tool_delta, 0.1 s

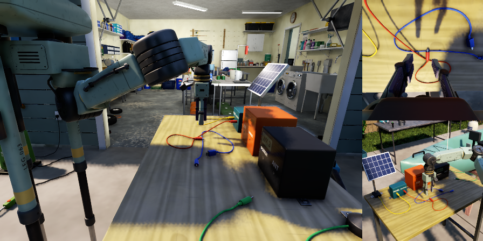R 82 229 776, 2 100 0, -9 1 -100, 44. Base. Camera 1118, 0 29 96, 100 -1 0

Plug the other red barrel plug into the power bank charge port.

R475522515499499501500 B500500500
